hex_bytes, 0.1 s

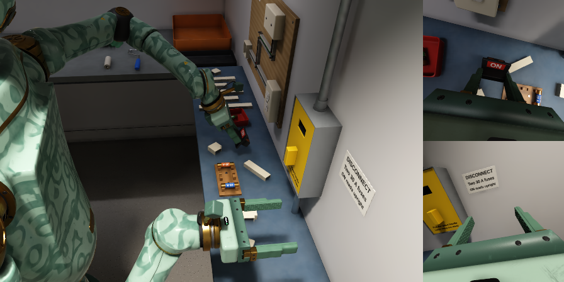R 137 503 396, 99 0 11, 11 0 -99, 90. L 80 614 831, 51 86 5, 9 0 -100, 47. Base. Camera 700, 1 61 79, 100 -1 0

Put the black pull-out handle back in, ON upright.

8008008008008008002E68698EC7607F988E7F9A9A800800800
